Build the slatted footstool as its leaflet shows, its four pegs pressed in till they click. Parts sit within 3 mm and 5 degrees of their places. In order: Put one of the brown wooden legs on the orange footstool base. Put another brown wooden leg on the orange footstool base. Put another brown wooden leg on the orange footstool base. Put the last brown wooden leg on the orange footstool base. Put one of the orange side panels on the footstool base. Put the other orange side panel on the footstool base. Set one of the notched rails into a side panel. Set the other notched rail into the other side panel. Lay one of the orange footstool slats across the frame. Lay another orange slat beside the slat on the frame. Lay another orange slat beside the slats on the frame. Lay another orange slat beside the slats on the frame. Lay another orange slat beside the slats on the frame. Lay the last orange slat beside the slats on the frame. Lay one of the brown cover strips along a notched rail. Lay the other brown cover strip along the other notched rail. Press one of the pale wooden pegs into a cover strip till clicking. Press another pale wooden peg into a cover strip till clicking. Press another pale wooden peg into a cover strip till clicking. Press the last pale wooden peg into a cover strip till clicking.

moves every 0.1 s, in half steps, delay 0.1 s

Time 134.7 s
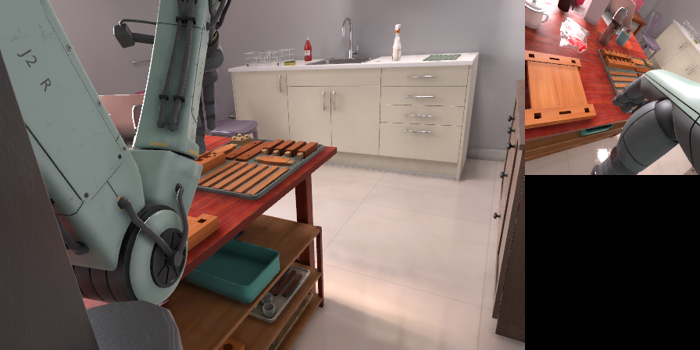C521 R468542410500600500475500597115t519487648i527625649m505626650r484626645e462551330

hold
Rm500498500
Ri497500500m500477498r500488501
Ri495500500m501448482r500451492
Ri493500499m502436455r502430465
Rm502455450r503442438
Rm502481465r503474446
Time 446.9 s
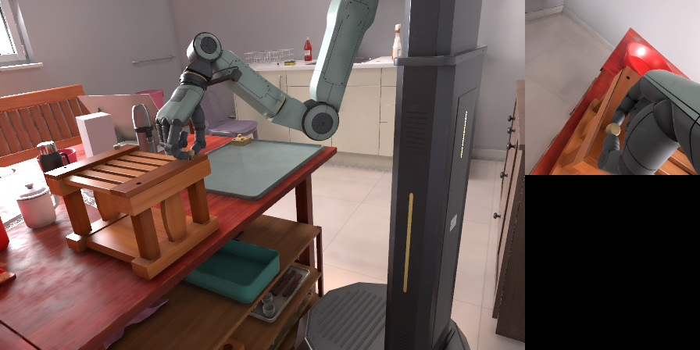C521 R453566454499600498446498416005t522538629i524572632m508553590r487548580e534560494

Rt501504497i501496497m500500496r500500496
hold
Rt501505499i501494498m500500496r500500496
Rm500500496r500500497
Rm500500496r500500497
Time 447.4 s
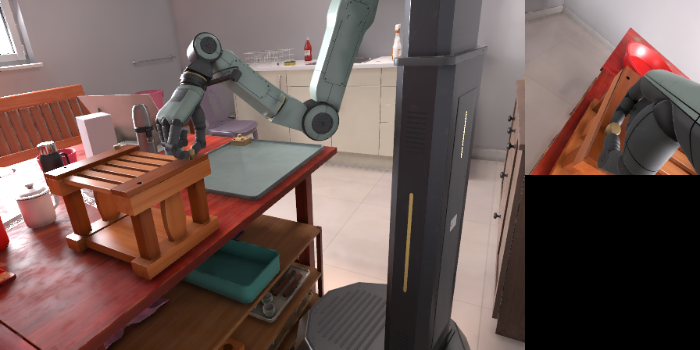C521 R453566454499600498446498416004t522539628i524571630m508553584r487549575e534560494

Rm500500496r500501497
Rt500505498m500500496r500501497
Rm500500496r500501497
R502498502
Rm500501497r500501498
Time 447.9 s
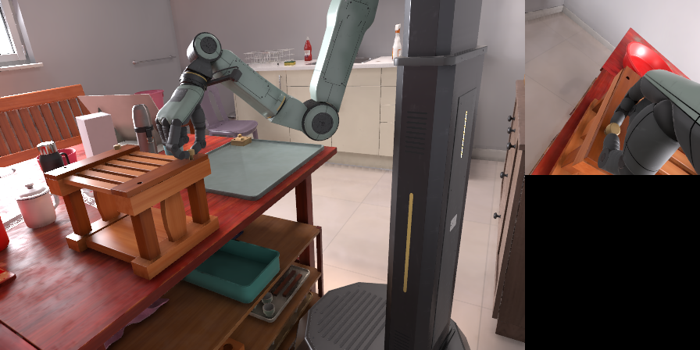C521 R453566454499600498446498416004t522539628i524571631m508553578r487550570e534560494

R502498502
R502496502
R502494502r500501499
R502488502
R500484502
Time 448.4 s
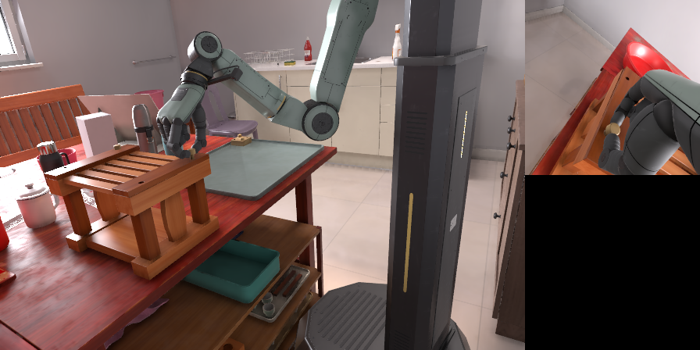C521 R454565454499600498446498416004t522539628i524571631m508554576r487551568e534560494

R500484502t501506498i501493497
R500486500
R498486498
R498490498t501504500i501495498
R500492498t501502500i501498499m500500501
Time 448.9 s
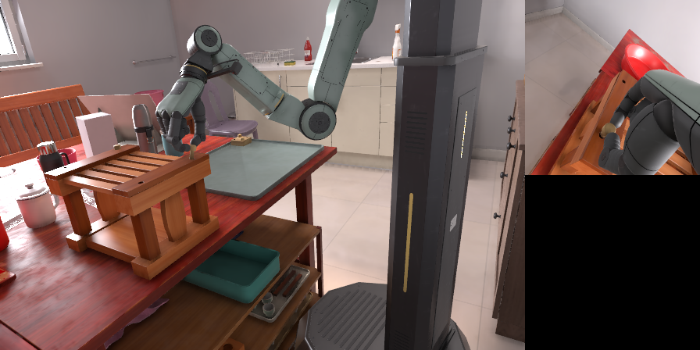C521 R453562454499600498446498416002t522540628i524569631m508554576r487551568e532559494

Ri500498499m500500503r500499502
Rr500499503
Rt500503499i500497499m500499503
Rm500499502
hold
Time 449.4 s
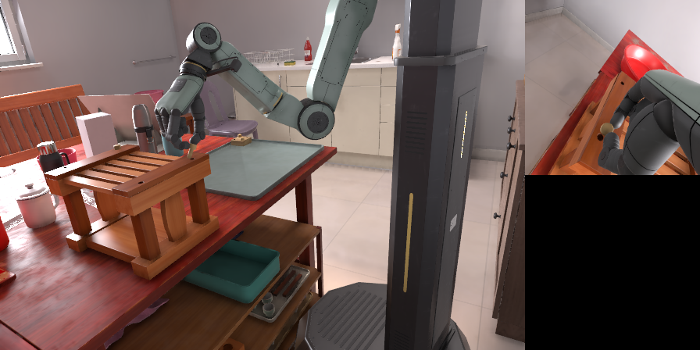C521 R453560454499600498446498416001t523540629i524569631m508553579r487550571e531559493

R492500504500504500500
R480500509500512500500
R464500513500522500500
R453498518500530500500
R449498520500534500500
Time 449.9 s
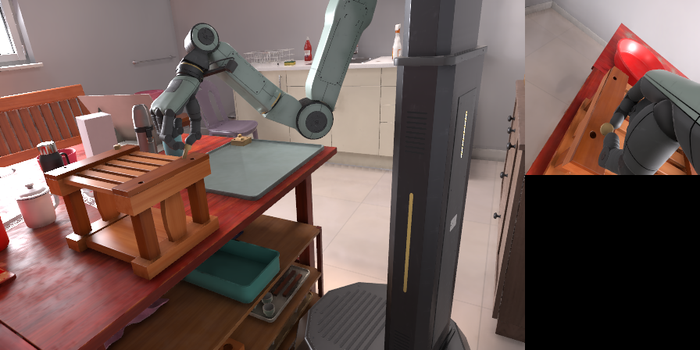C521 R449561456499600498439498421001t523540629i524569631m508553580r487550571e530558494

R451498520500536502500t500504499r500500501
R461500515502536502500i501496498r499500500
R474502507502536502500t501505498m500501498r500500499
R482504501500534502500r500501497
R486506501500534502500i501495498m500501497
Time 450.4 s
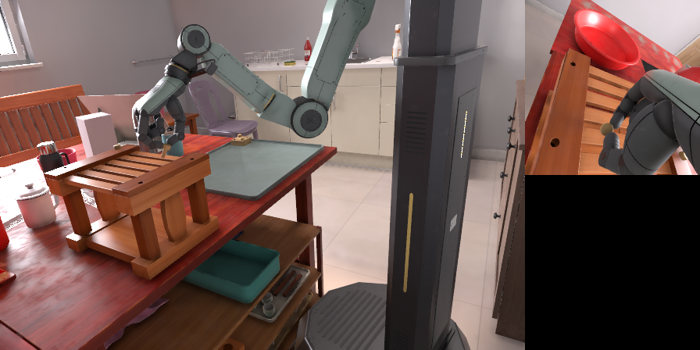C521 R437561460499600499416499446001t522541629i525569631m508553579r486550571e527557492

R486506503502536502500t500504498i500496498
R484504503502536500500m501500500
R484504501500534500500m500500501r500499501
R484504501500534502500
R486504501500534502500r500500501
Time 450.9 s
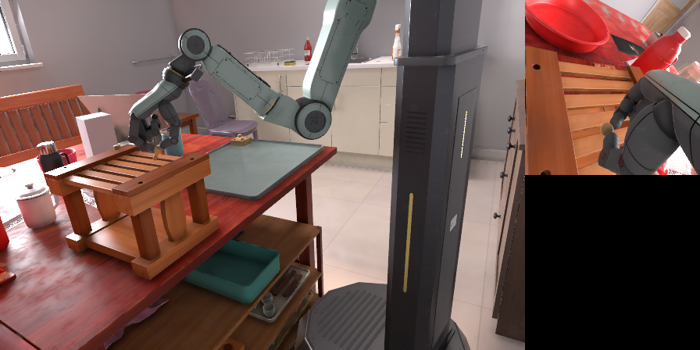C521 R432562460499600499402498480001t523541629i524568631m508554577r486551569e528557489

R486504503500534500500i501496499
R488504502502528500500
R490502500502520500500
R496502500500510500500t500502499i500497499m500499502r500499501
R500500500m500499503r500499502
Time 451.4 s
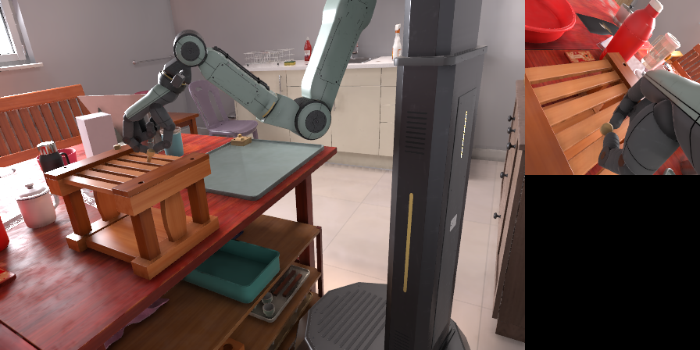C521 R429563461498600500400498505001t523541629i525568631m508554578r486551569e527556486

Ri500498499m500499503r500499503
Rt500502499m500500503r500499503
Rt500501499m500500504r500499503
R500502502m500500504r500499503
R500506502i500499499m500500503r500500503
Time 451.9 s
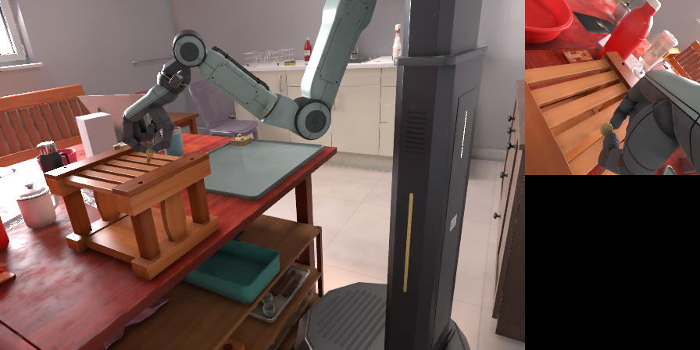C521 R429563461498600500400498506001t523540629i524568631m508553582r486549573e526556486

R502508502t500502499m500500502
R502510504t500503499i500498499
R502512502t500504499m500500499r500500499
R500512500m500500498r500500498
R500512500
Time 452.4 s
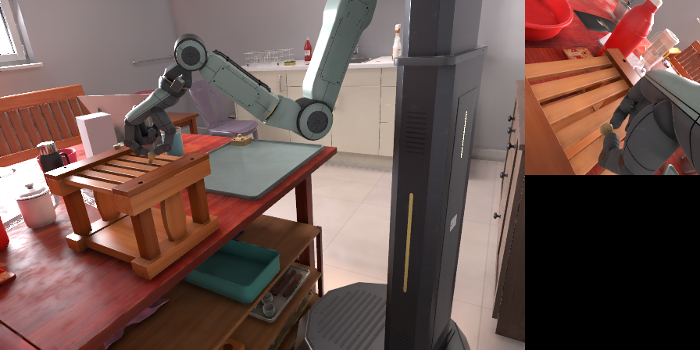C521 R429566461498600500400498506001t523540629i524568631m508552585r486549576e528557487

R500512500t500502499m500500498r500500498
R500510500
R500506500
Rt500501499i500499499
Rt501500500i500501500m500500501r500500501
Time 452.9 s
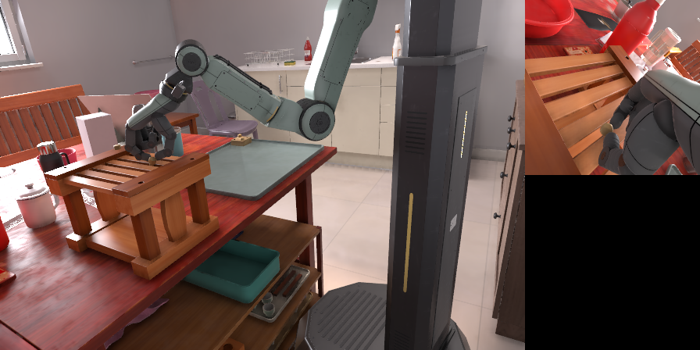C521 R429568461498600500400498506001t522540629i524568631m508553583r486549573e529557487

Rt500499500
Ri500501500
Rt500498500i500501500
Rt500496500i499505500m500500502r500500502
Rt500493500i499508499m500500503r500499504
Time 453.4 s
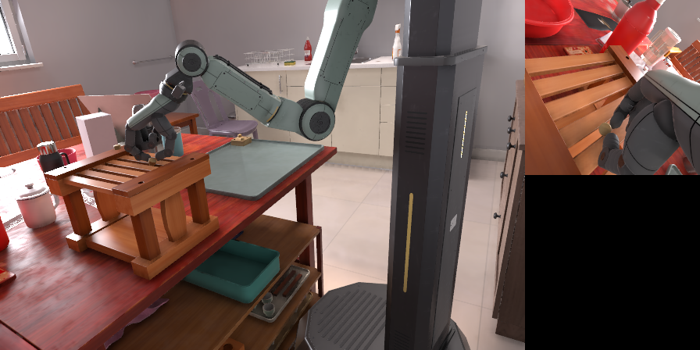C521 R429569461498600500400498506003t523539629i524570631m508553583r486549574e529557487

Ri499508500m500499504r500499504
Rt500497500m500500503r500500503
Ri500502500m500500503r500500502
hold
hold
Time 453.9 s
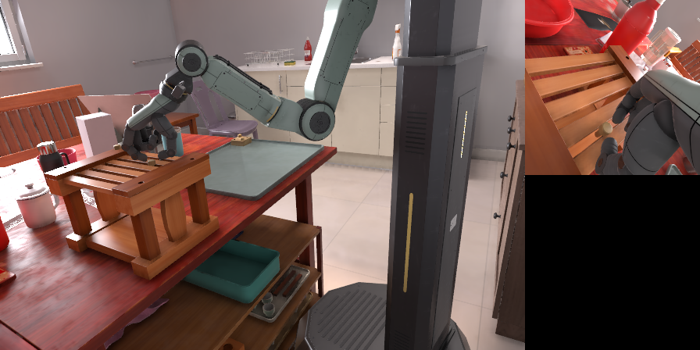C521 R429569461498600500400498506013t523533629i523579631m508552589r486548579e529557487

R500502500500496500500
R500504498500488500500
R498504494500480500500
R498504494500474500500
R498504494500472500500
R498504494500474500500
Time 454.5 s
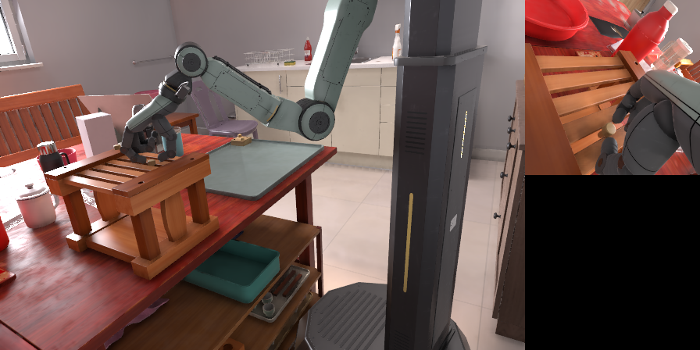C521 R429569460498600500400498492013t523533629i523579631m508552589r486548580e529558488

R498504494500482500500
R498504498498492500500
R500504500
hold
R502502500500500500500
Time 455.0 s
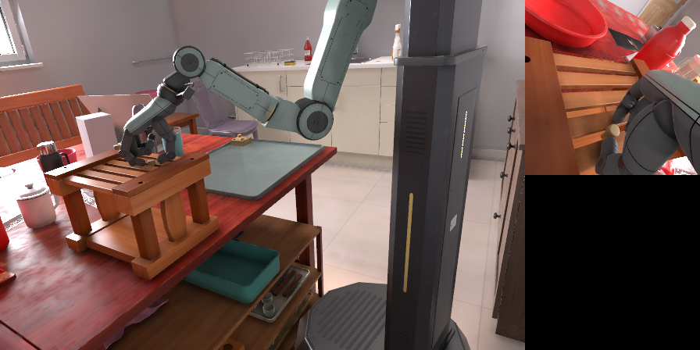C521 R428571459498600499402498478013t523533629i523579630m508552589r486548580e529558489

Rt500502500i500499500
Rt499505500i500495500
Rt499509500
Rt500505500i501496501
Rt500501500i500496501
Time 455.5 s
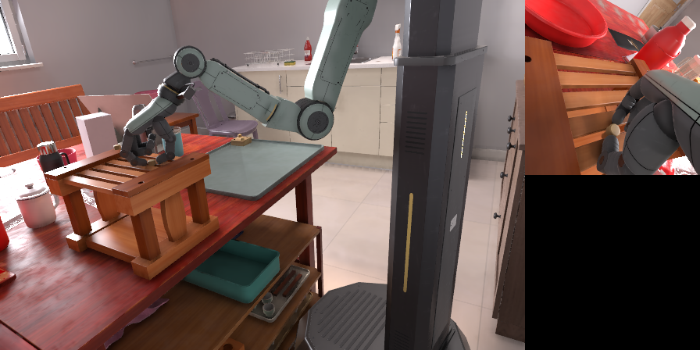C521 R429571459498600499402498478007t522538629i524575630m508552589r486548580e529558489

Rt500495500i500499500
R500502500t500498498i500498498m500500499r500500499
Rt501502498i501497498m500500496r500500496
Rt501506498i501494498
Ri501495499m500500496r500500496
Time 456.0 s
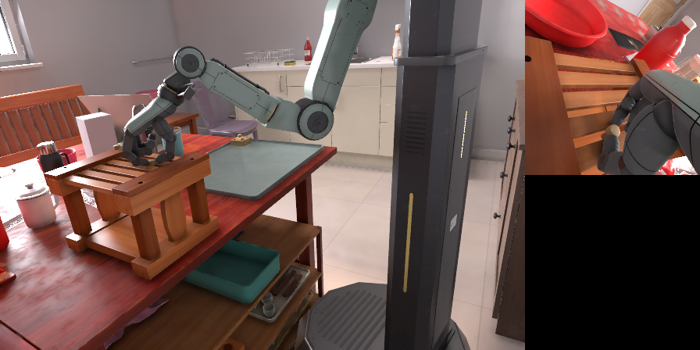C521 R429571459499600499402498478005t522538628i524572629m508552587r486548577e529558489

Rm500500496r500500497
Rt500505499i500495499m500500496r500500497
Rm500500496r500501497
Rt501506498i501495498m500500496r500501497
R500496500
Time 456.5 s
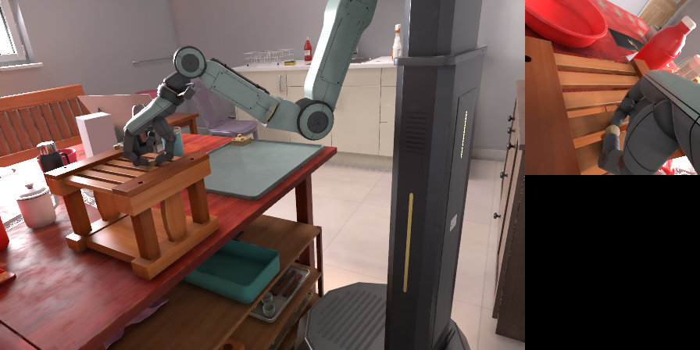C521 R429571459498600499402498478003t522539628i524570630m508552581r486549572e529558489

R500490500m500501497r500501497
R500482500
R500478500
R500476500m500501498r500502498
R500474500
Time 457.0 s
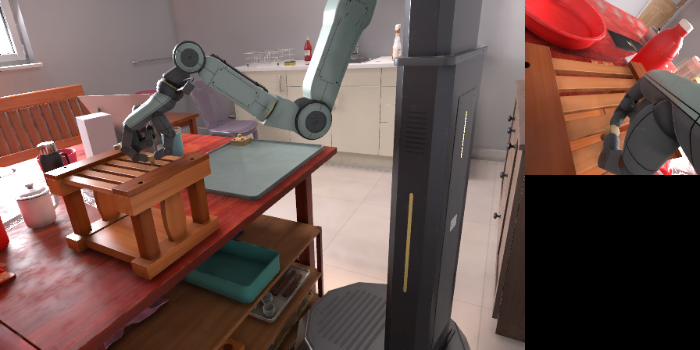C521 R429567459498600499402498478004t522539628i525571630m508553577r486550569e528557489

R504468500
R512466498
R532476493
R552490490
R564498488
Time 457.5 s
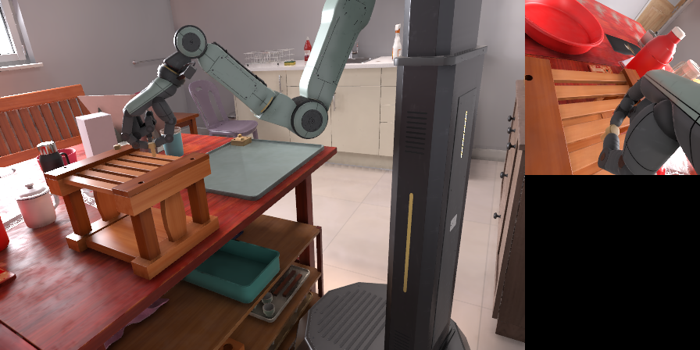C521 R432559458498600499402498478004t522539628i525571630m508554575r486552567e526556488

R566500486
R566502488
R564504488
R548502490
R530500493
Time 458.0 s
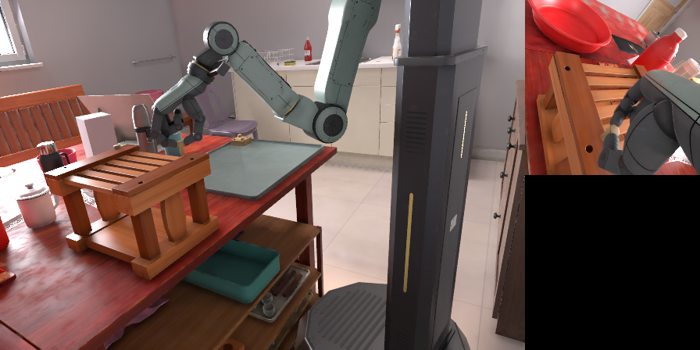C521 R450560455498600499402498478004t522539628i525571630m508554575r486552567e539561489

R514500495
hold
hold
hold
R500504502
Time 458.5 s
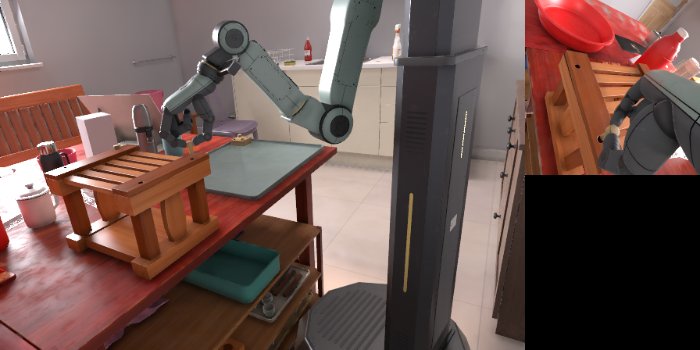C521 R454560454498600499402498478004t522539628i525571630m508554575r486552567e541561489

R500508502
R500510500502500502500
R500510500
R500510500
R500510500
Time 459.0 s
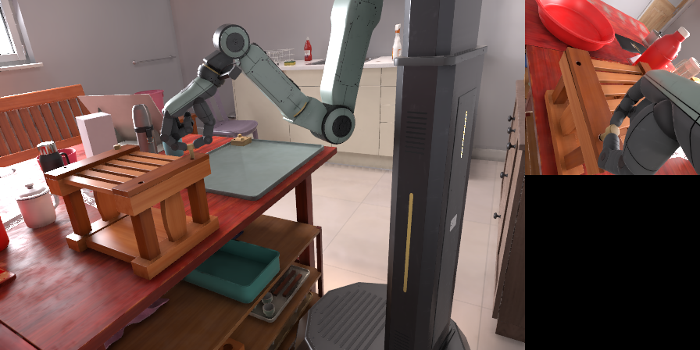C521 R454562454498600500402498478004t522539628i525571630m508554575r486552567e543562490

R500510500
R500508500
R500506500
R500506500
hold
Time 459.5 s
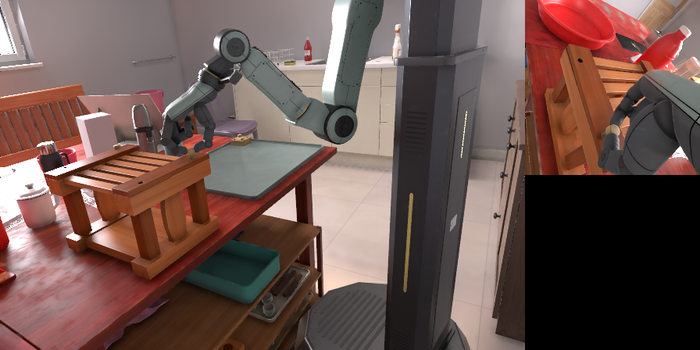C521 R454564454497600500402498478004t522539628i524571630m508554575r486552567e545562490

hold
hold
R500506500
R500508500
R502510500t500504499i501494498
hold
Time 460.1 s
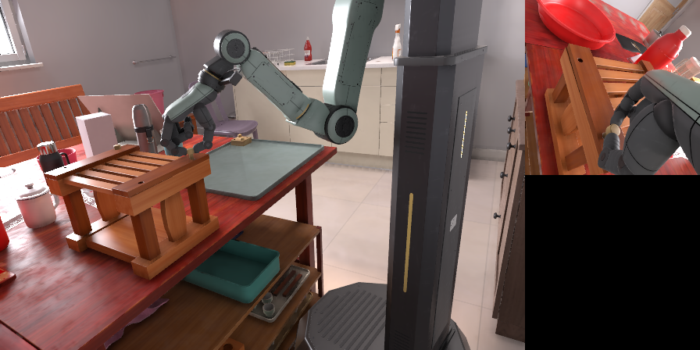C521 R454564454497600500402497478004t522539628i525571630m508554575r486552567e545562490

R500508502
R500506502
hold
hold
R500504500
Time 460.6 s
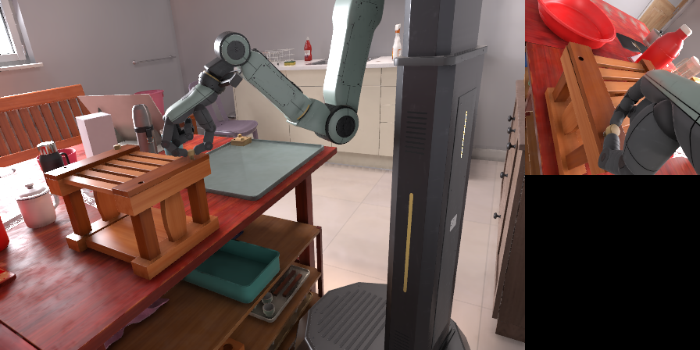C521 R454565454497600500402497478004t522539628i525571630m508554575r486552567e545562491

R500506500
R500508500
hold
R502506500
R500508500
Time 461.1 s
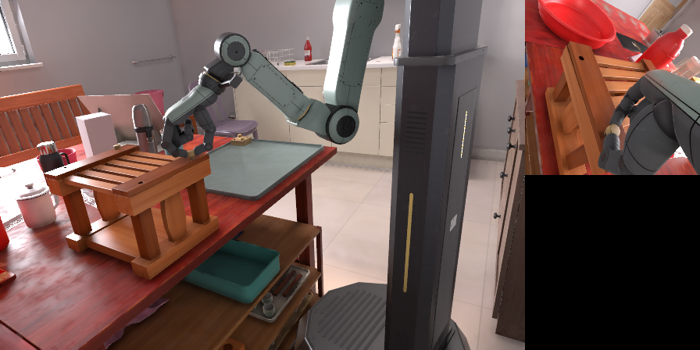C521 R454566454497600500402497478004t522539628i525571630m508554575r486552567e546562491

hold
hold
Rt500504499i500496498
Rt500501500i500498500
Rt500499500i500501500
hold
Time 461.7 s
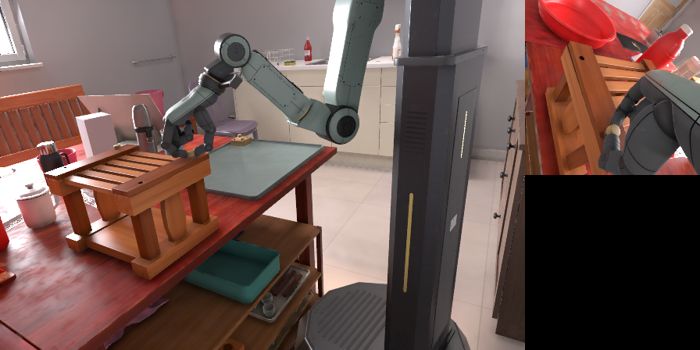C521 R454566454497600500402497478005t522539628i524571630m508554575r486552567e546562491

Rt500499500i500501500
Rt500499500i500501500
Rt500496501i500503500
Rt501495501i500504500
Rt500497500i499504500m500500501r500499501
Rt500500499i499503500m500499506r500498506
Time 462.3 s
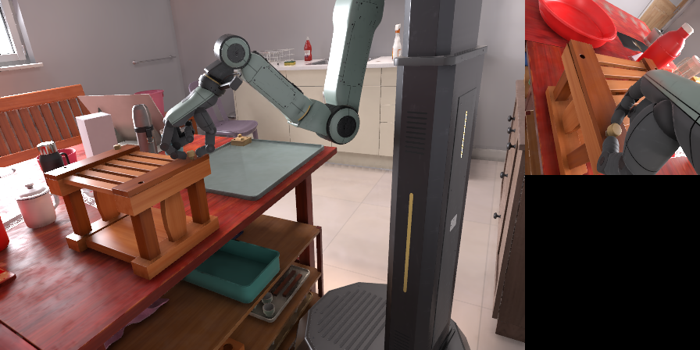C521 R454567454498600500402498478011t522534629i524575630m508554575r486552567e546563491

R502498500t500502500m500497509r500497508
R502494500m500498509r500497508
R500488500m500500507r500499506
R498482500m500501505r500500504
R494480500498500498500r500500503
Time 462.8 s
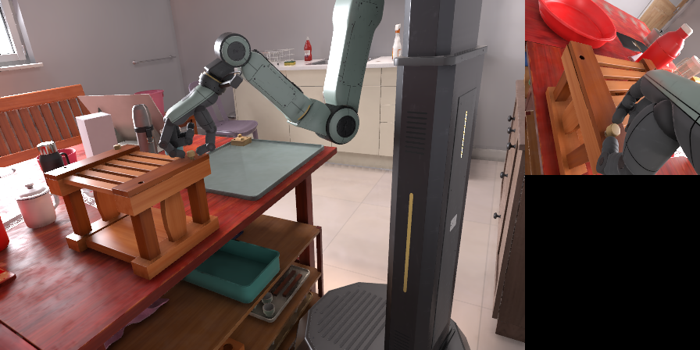C521 R454565454498600500402498478011t522535629i523578630m508552586r487548577e546562491

R484488497
R474496493m500500501
R478504493
R488508496
R496512498
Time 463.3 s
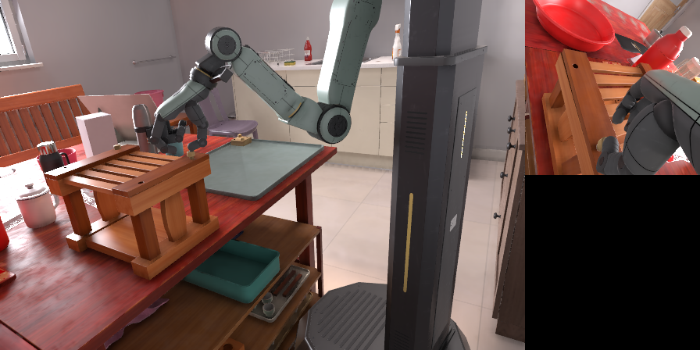C521 R450563453499600499402499478011t522535628i523578630m508552589r487548580e540561489

R498518500
R498524500
R498528500t501498502
R500530500t501498503
R498534500t501497504
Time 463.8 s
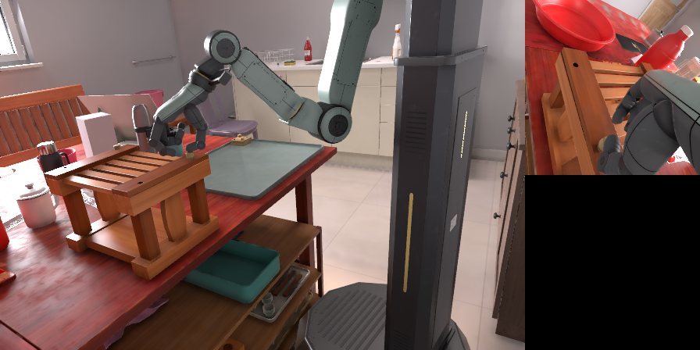C521 R449564453498600499402498478009t522536626i523578630m508552589r487548580e540561489

R498526498t501497504
R500526500t501496505
hold
Rt501495506
Rt501495507
R500526500t501494507
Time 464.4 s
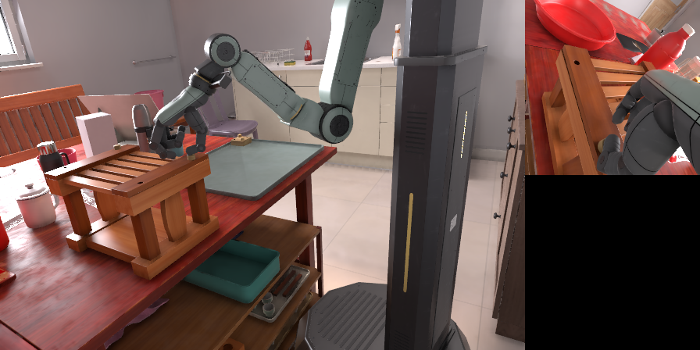C521 R449566453498600499402498478009t522537626i523578630m508552589r487548580e541561489

Rt501493508
R500524500
R500520500t501492508
R500512500
R502502500t500492507
R510500502t500492506
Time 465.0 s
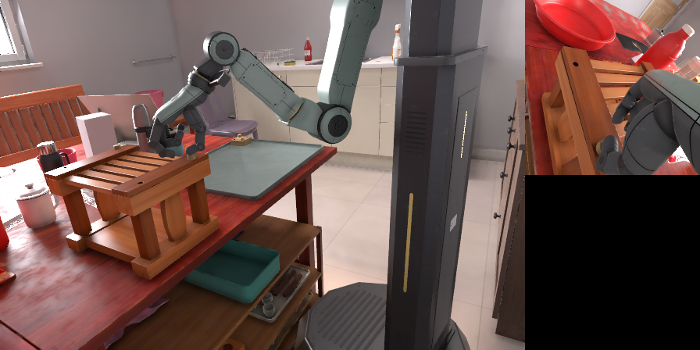C521 R449565453499600499402499478010t523536630i523578630m508552589r487548580e540561489

R520500505
R528502507t499492502
R528506507
R518514505t500498499
R506518502t500505496
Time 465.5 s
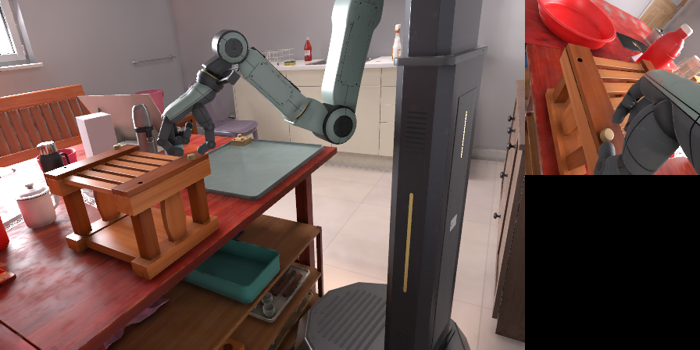C521 R454565454498600499402498478018t522528633i523578630m508552589r487548580e545562491

R502516500t500506495
R500510500
R500506500
Rt500501500
hold
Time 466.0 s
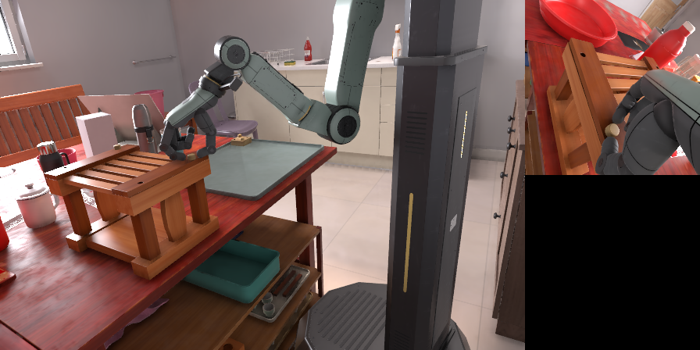C521 R454568454498600499402498478011t522534629i523578630m508552589r487548580e547563491

Ri500498500
Rt500504500i500496501
hold
Rt500504500i501495500
Ri501495500
Rt500502500
Rt500499499i500499499
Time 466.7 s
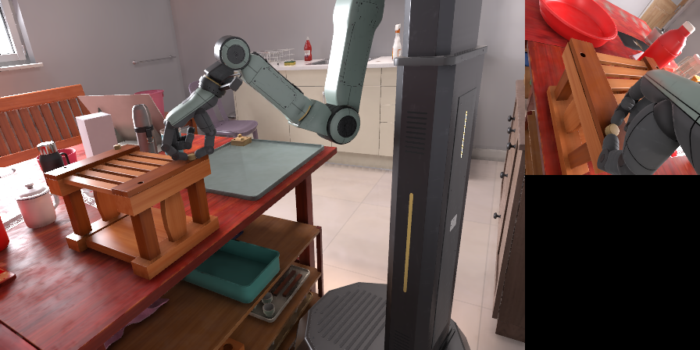C521 R454567454498600499402498478005t522538629i524572631m508552589r487548580e547563491

Rt500501498i500498498m500500497r500501497
Rm500499496r500500496
R500498500t500503499i500496499
R500496500m500500496r500500497
R500494500m500500496r500500497
Rm500500496r500500497
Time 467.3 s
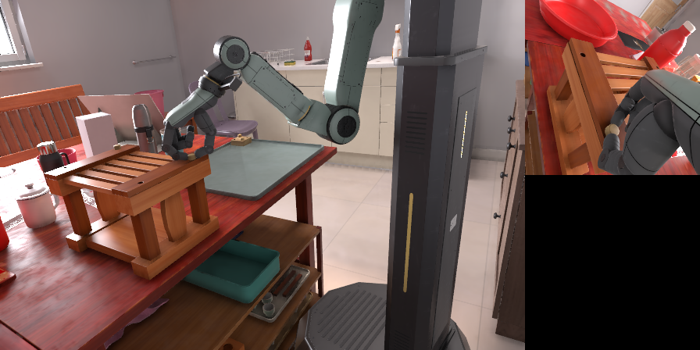C521 R454567454499600499402498478004t522539628i524571630m508552585r487548575e546563491

Rt501503499i501496498m500500496r500501497
Rr500501497
Rm500501498
R502498500m500501498r500501498
Rt500502499i500498499m500501499r500501499
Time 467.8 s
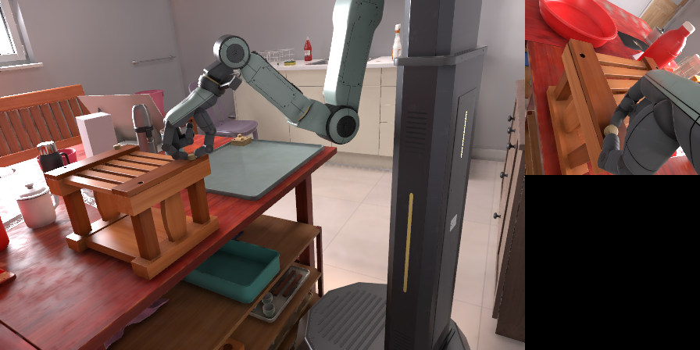C521 R454567454498600499402498478004t523539628i524571630m508553579r486550570e546563491

Rt500501500i500499500m500499501r500500501
Rt500499500i500501500
hold
Rt500498500i500501500
Rt500498500i500501500
Rt500495500i499504499
Rt500497500i499504499
Rt500499500i500504500m500500502r500499502
Ri500502500m500500506r500499505
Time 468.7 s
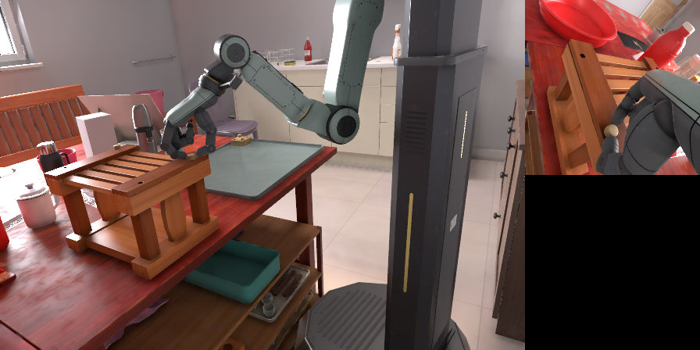C521 R454567454498600499402498478010t522534628i524576630m508552580r487550571e546563491

Rm500501507r500499506
Rm500501506r500500505
Rm499501504r500500504
hold
hold
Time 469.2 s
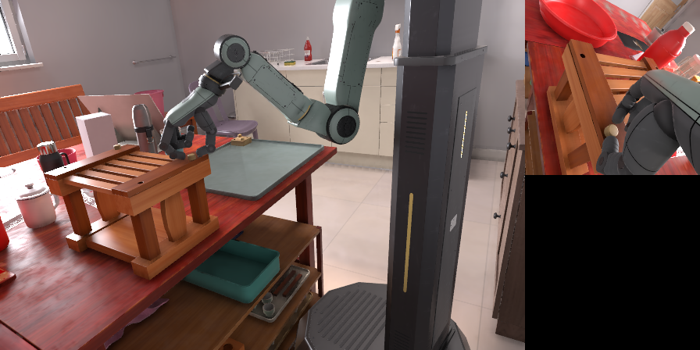C521 R454567454498600499402498478011t522535628i524578630m508552588r487549578e546563491

R500490500m500500501
R500482504t500499500i500501500
R501480520500504500500
R504482542500508500500
R505492572500512500500
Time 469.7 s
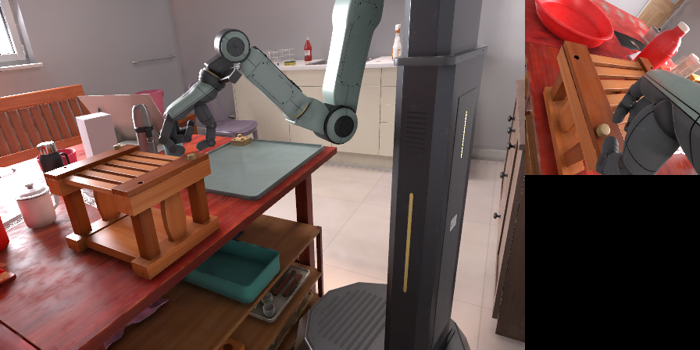C521 R454563457498600499402498480012t522534628i524579630m508552589r487548580e545562491

R508504596502514500500
R508510606502516500500
R508510606500518500500
R508510604500518500500
R508512604502518500500
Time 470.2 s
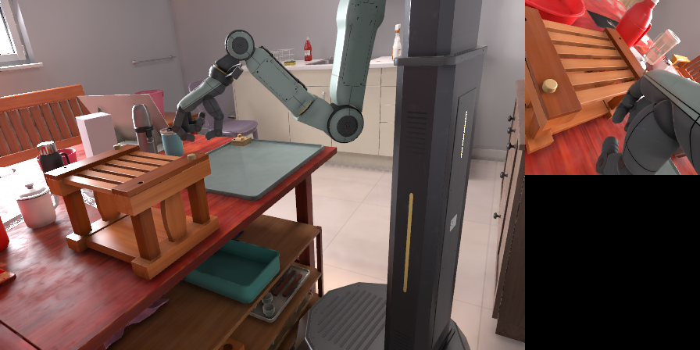C521 R456564484498600499400498495012t522534628i524579630m508552589r487548580e551564497

R508514606502518500500
R508512604502518500500
R508512604502518500500
R508514604502516500500
R508516604502516500500
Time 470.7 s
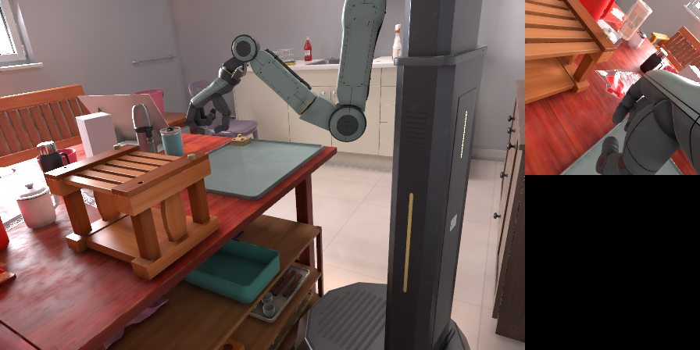C521 R458568513498600499401498512012t522534628i524579630m508552589r487548580e556564500

R508518604502518498500
R508518604502518500500
R506518604504518500500
R506518604502518500500
R506518604502518500500
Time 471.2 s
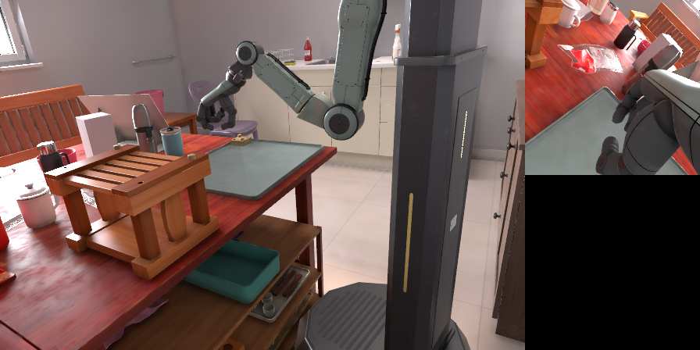C521 R460573545498600500404498529012t522534628i524579630m508552589r487548580e553564506

R508520604502518500500
R506522602502516500500
R506524602502516500500
R506524602504518500500
R508524602504518500500
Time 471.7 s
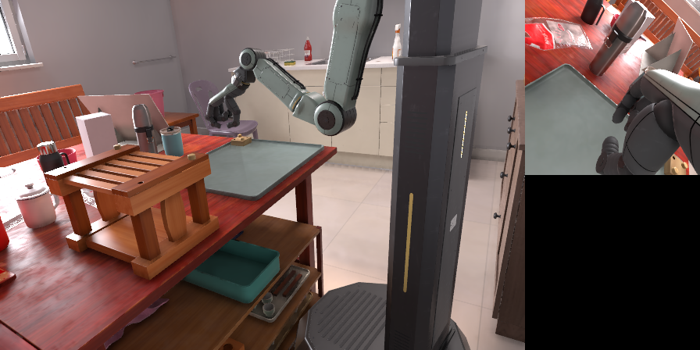C521 R462579571498600500410499543012t522534628i524579630m508552589r487548580e550563512

R506524602502516500500
R506526602502516500500
R506528602502518500500
R506530600502518500500
R506528600502516500500
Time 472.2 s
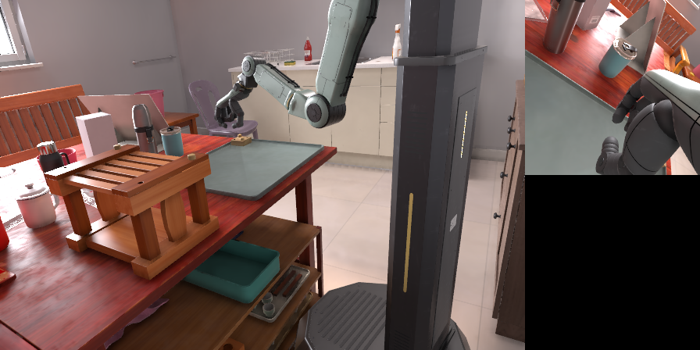C521 R464587603499600500419499559012t522534628i524579630m508552589r487548580e543558526

R506528602504516500500
R506530600504518500500
R506532600502518500500
R504530600502516500500
R504530600504516500500
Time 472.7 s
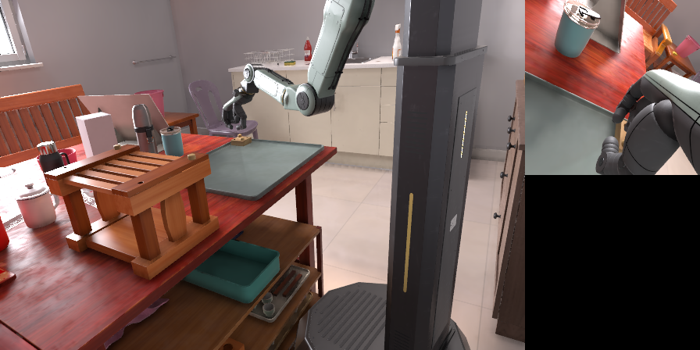C521 R466595628499600500428499570012t522534628i524579630m508552589r487548580e539553538

R506532598504516502500
R503530588502516502500
R503526582502514500500
R500520568504512500500
R500516552504508500500
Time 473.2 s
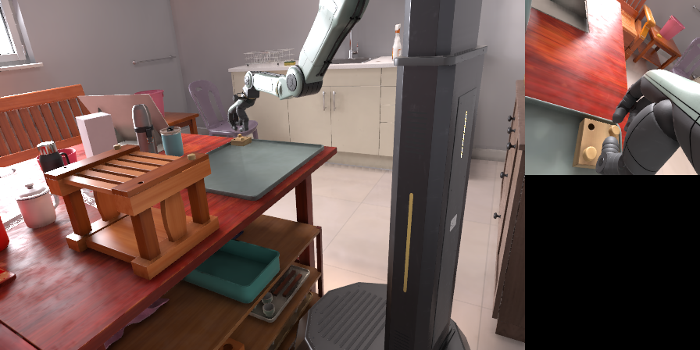C521 R468604653499600500439499579012t522534628i524579630m508552589r487548580e533541556

R499510532502506500500
hold
hold
hold
R498500500
